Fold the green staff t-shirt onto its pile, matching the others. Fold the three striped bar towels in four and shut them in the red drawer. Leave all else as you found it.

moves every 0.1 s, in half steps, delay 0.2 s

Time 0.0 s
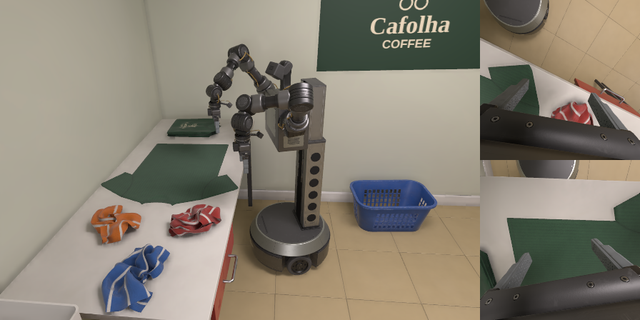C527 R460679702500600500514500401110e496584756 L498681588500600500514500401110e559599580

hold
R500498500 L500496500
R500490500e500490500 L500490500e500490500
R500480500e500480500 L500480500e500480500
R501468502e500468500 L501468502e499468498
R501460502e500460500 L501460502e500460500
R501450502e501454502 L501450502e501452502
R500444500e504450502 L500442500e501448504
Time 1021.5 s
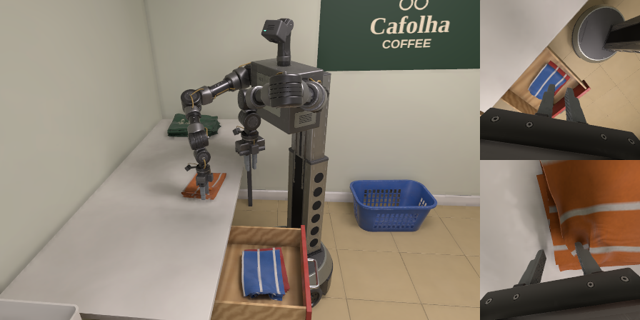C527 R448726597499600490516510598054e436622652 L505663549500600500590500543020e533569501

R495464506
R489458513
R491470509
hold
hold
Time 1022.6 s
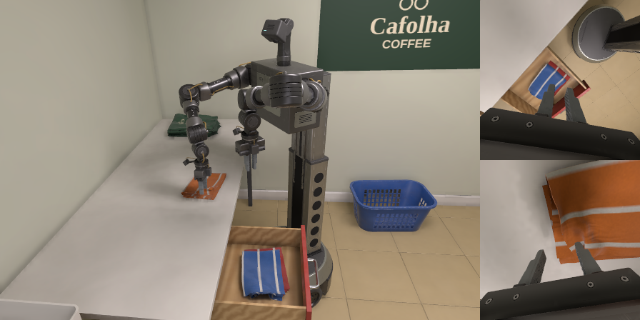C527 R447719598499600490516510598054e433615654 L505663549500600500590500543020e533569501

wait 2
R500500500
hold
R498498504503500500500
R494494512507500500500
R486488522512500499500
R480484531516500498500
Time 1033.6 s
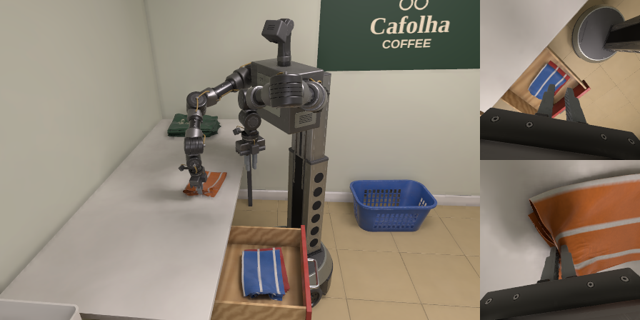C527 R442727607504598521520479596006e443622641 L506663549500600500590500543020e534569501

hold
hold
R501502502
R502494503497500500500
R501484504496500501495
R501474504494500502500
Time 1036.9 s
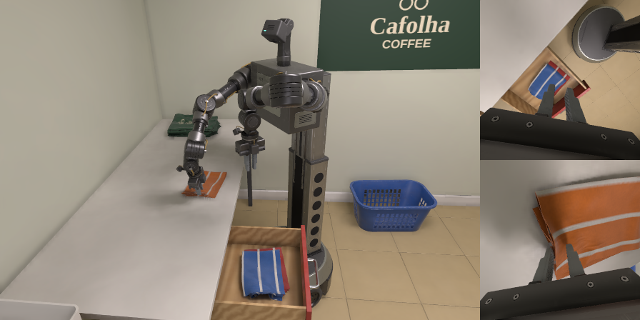C527 R441723602507595531520469593023e455623629 L505663549500600500590500543020e534569501

R493482473491500501500
R496468483490500503514
R500456503488500504500
R502454520487500502526
R503464532487500502500
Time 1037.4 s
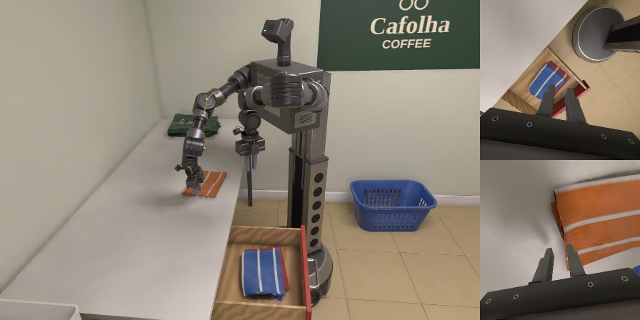C527 R441717598504598522520478595044e450617632 L506663549500600500590500543020e534569501

R505478538488500501508
R508494536491500501500
R506502530
R506504518497500500500
hold
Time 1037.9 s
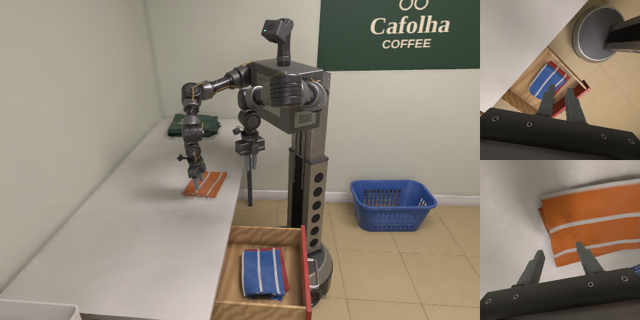C527 R442713605503599514520486597058e437612647 L505663549500600500590500543020e534569501

R500500503
hold
hold
R498514501497502502497
R498528501492504503500
R500540503490504503500
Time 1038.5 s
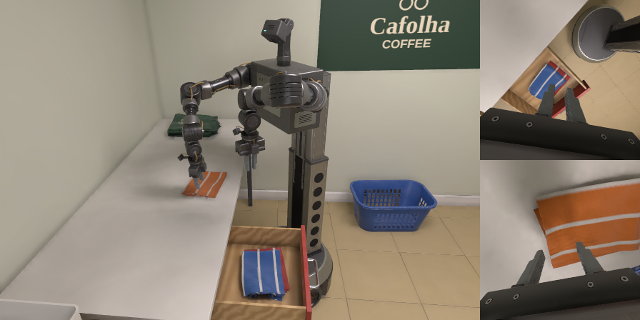C527 R442715606502599512521488597058e436612648 L506663549500600500590500543020e534569501

R498540501490504503500
R498546501
R500548500496500501500
R502538499
R500522500
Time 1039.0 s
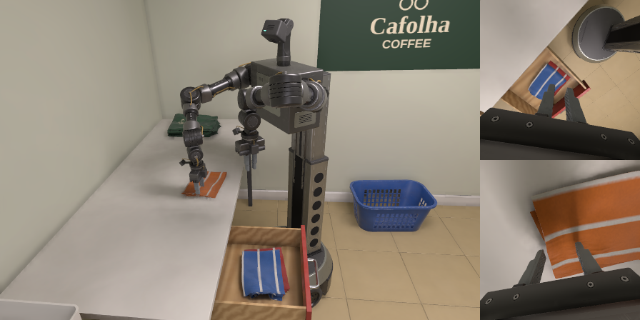C527 R442726606501600506523494597055e436620651 L505663549500600500590500543020e534569501

R500512500
R500506500500500500496
R501506502
R501506504503500500492
R502506506504500499500
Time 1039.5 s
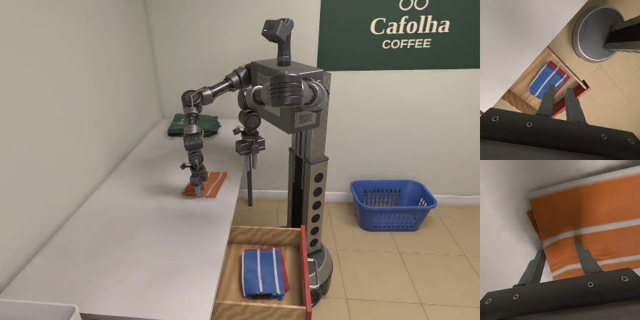C527 R442728606501600505523495597053e436622651 L506663549499600500590500543020e533569501

R501506509504500499494
R503506510
R502506513504500499495
R502506513506500498500
R502506513506500498495
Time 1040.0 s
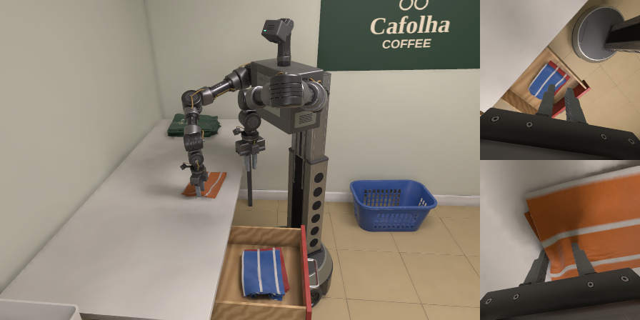C527 R442728607501600507523493597039e436622651 L506663549500600500590500543020e534569501

R503506515
R503506515506500498495
R503506515
R502506513506500498495
R503508515
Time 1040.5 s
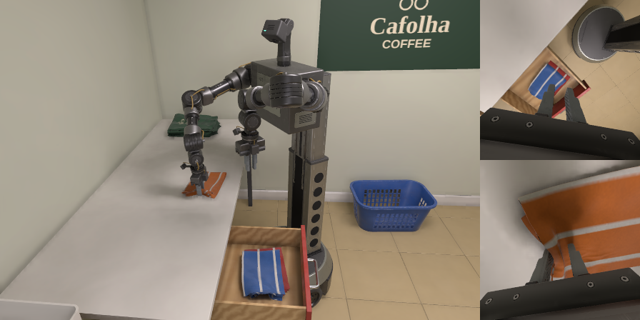C527 R442728608502600509523491597030e437622651 L506663549500600500590500543020e534569501

R502506513504500499496
R502508513506500498500
R501508512506500498494
R502508513e504498492
R503508515504500499494e503498493
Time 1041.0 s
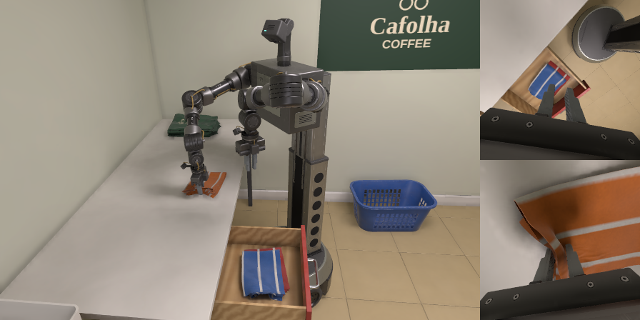C527 R443728609503599512523488597018e437623650 L506663549500600500590500543020e533569501

R502508516506500498500e504502495
R502508513504500499493
R502508513504500499500
R503508510504500499500
R503508510
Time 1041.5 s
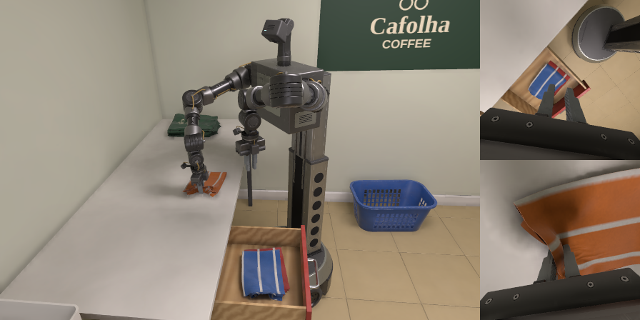C527 R443728611503599514523485596014e437622650 L506663549500600500590500543020e533569501

R502508513504498499493
hold
R503508510504500499494
R503508508502500499494
R502510506502500499494
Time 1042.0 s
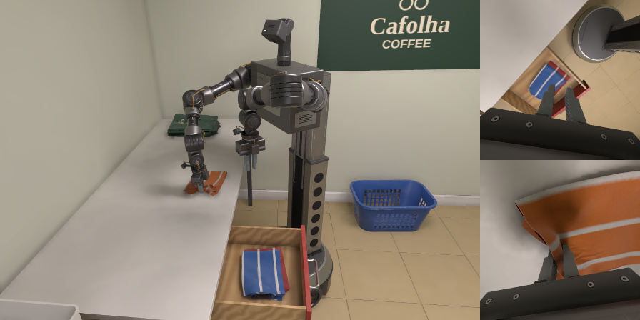C527 R443728613504599517523483596012e438622649 L506663549499600500590500543020e533569501

hold
hold
hold
R502502506
R502494506498500501500
R500484507
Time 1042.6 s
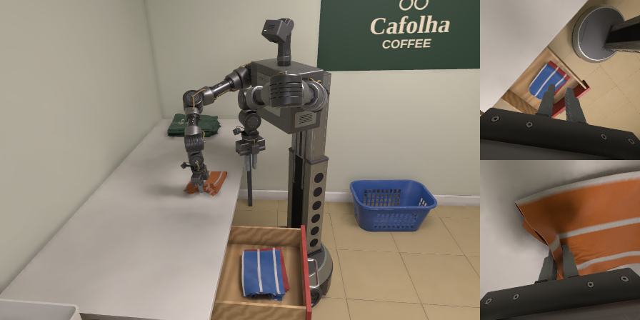C527 R443727613504598518523482596011e438622649 L506663549500600500590500543020e533569501

R501474509497500500500
R503466508497500500500
R501462509
R502464506498500501500
R499466506497500500500
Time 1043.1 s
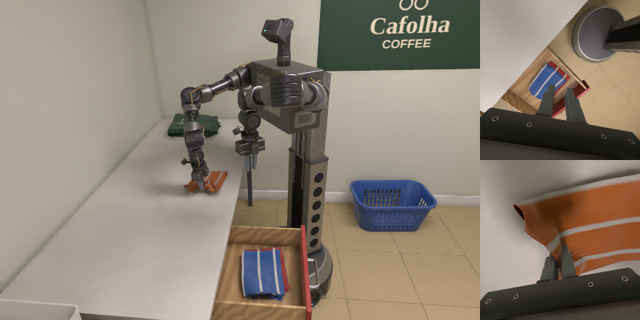C527 R444722614504599516523484596008e434617653 L505663549500600500590500543020e534569501

R501474504497500500500
R501482504
hold
hold
R500500500
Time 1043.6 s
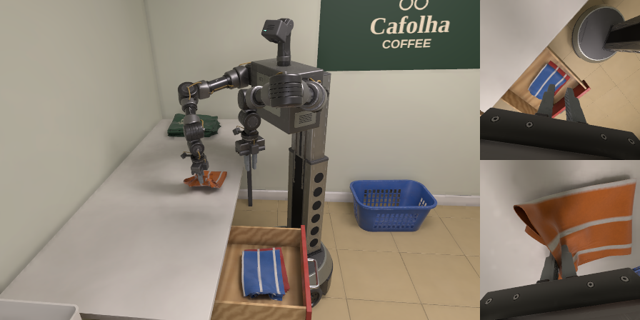C527 R444715616503599514523486596008e432613655 L505663549500600500590500543020e534569501

hold
hold
R503486508498500501500
R503472515
R503456525496500501500
R504446529493500500500
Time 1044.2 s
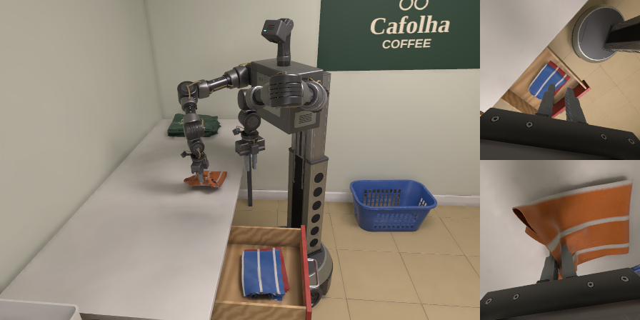C527 R444712617503599513523486596008e431611657 L505663549500600500590500543020e533569501

R506436535491498501500
R506432535494498502500e479444549 Le500500500
R506430535494500502500e482442547 Le500502500
R508428531494500502500
R509424530494504502500e489438547
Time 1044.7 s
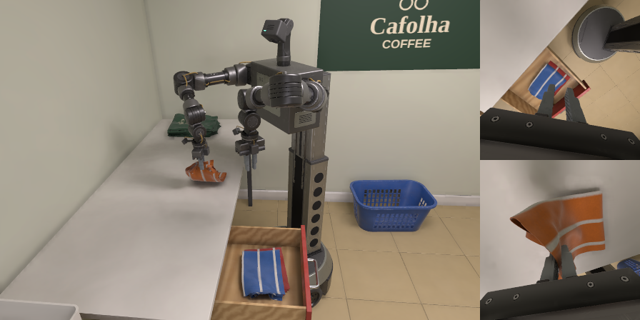C527 R445695626501600507523493597008e425599670 L505663549500600500590500543020e534569501

R510418532496510501500e497416541
R515416531496514501500e502412540
R520414532497514500500
R526418526496514501500
R526430519496516501500
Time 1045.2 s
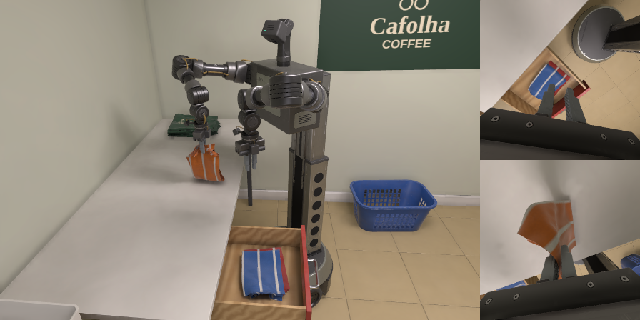C527 R448677633500600502530498595008e425580680 L505663549500600500590500543020e534569501

R525448511497518500500
R527462503499522498500
R529474496500524500500
R534478493500526500500
R540480491500528500500
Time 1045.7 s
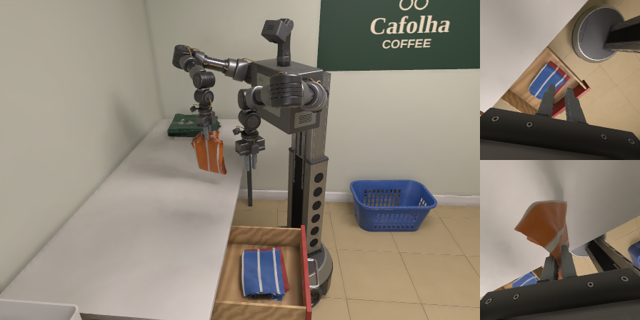C527 R455664635500600500546500589007e427571684 L505663549500600500590500543020e534569501

R543482489500528500500
R550484487500528500500
R552486483499528498500
R557490479500528497500
R557492477502528499500e525480443
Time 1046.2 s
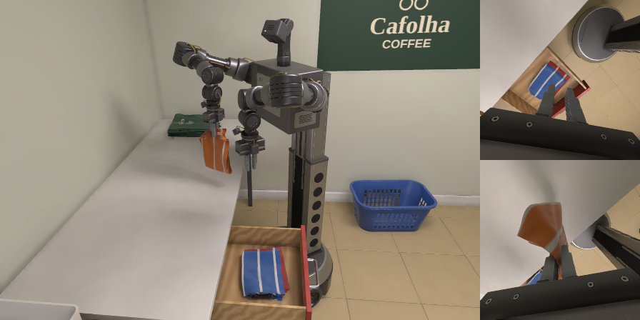C527 R468659632500600499568501574007e430567675 L505663549500600500590500543020e534569501

R554494476500526500500
R550494477500522500500
R539498479500518500500
R528500485500512500500
R514500492
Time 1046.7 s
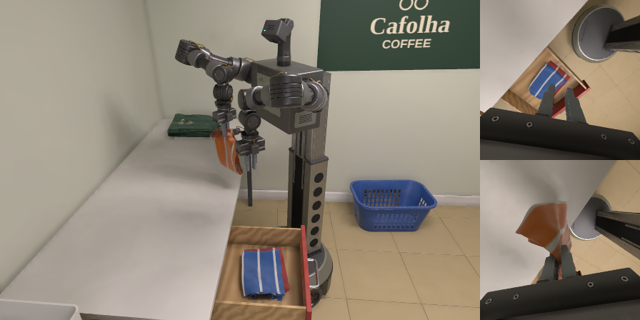C527 R479658626500600500580500560007e436563662 L506663549500600500590500543020e534569501

R506500498499502498500
hold
hold
hold
hold
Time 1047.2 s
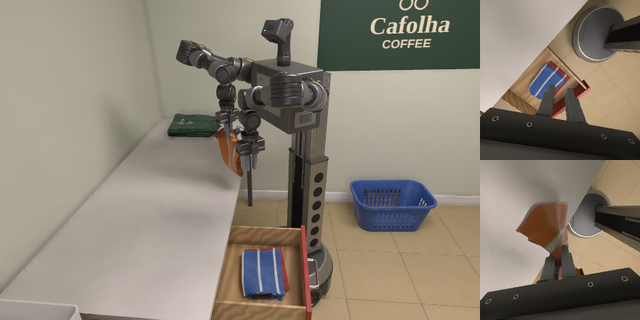C527 R481658626500600500581500558007e437563660 L505663549500600500590500543020e534569501

hold
hold
hold
hold
hold
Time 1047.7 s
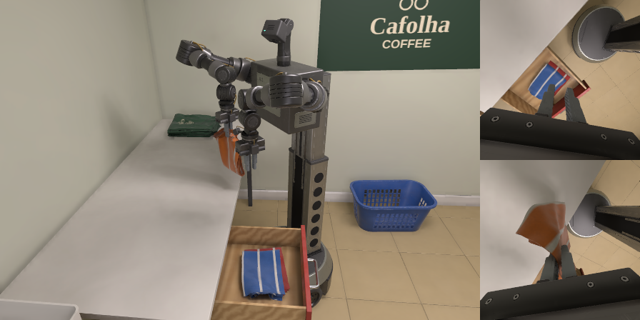C527 R481658625500600500581500558007e437564660 L505663549500600500590500543020e534569501

hold
hold
hold
hold
hold
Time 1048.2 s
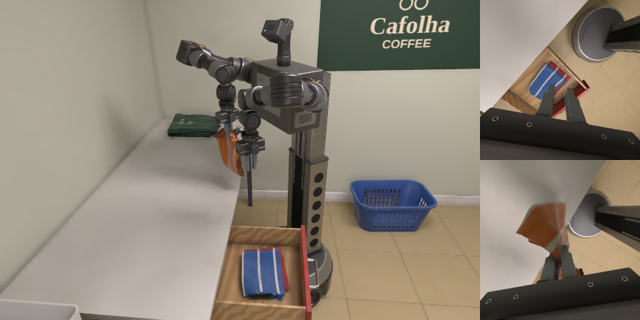C527 R481658625500600500581500558007e437564660 L505663549500600500590500543020e534569501

hold
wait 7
B500500501
B501500506
B502500516
B504500528
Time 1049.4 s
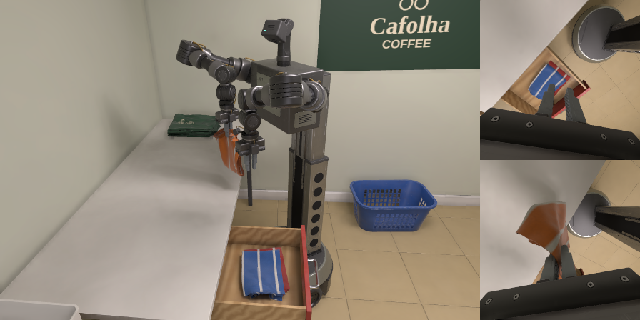C527 R481658625500600500581500558007e437564659 L506663549500600500590500544020e534569500

R500498497 B505500539
L502500496 B506500548
R502500496 L503500498 B507500558
R502500499 B509501566
B510501572
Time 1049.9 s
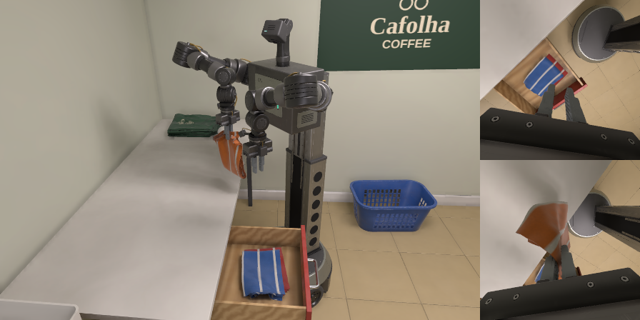C527 R483658612500600500572500570007e434563640 L519663540500600500583500556020e554569497

L502500499 B510501576
B510501580
B511501582
R503498500 B511501584
B511501583
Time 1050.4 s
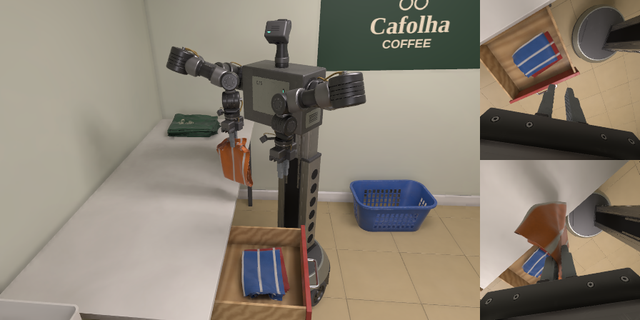C527 R490658592500600500553500585007e437564603 L542663531500600500566500575020e591569498

B510501579
B510501576
B509501569
R500500503 B508501563
B507501556
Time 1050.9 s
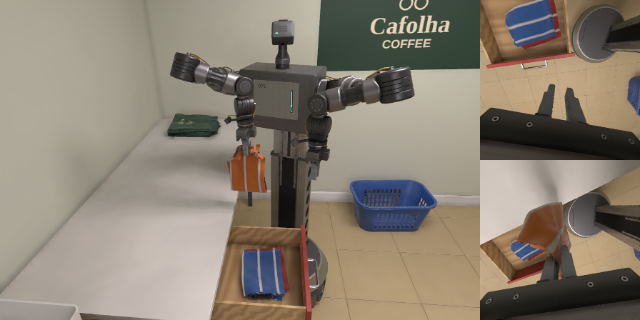C527 R504658571500600500526500597007e450563567 L572663528499600500542500591020e627569510

B506501547
L498500501 B505500536
B503500525
R496500501 B502500514
L496498501 B504500506
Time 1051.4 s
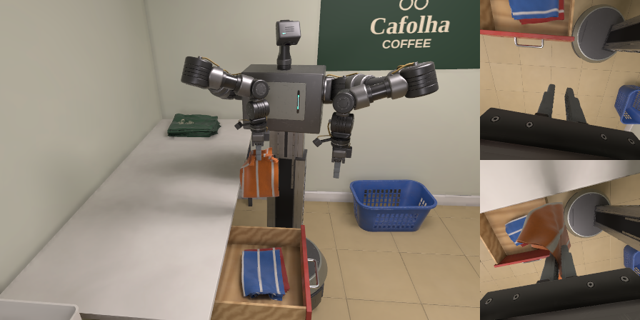C527 R516658560500600500508500600007e462564549 L590663530499600500525500597020e645570520

R497500502 B514500504
B530500507
B545501511
B554501513
B556501513
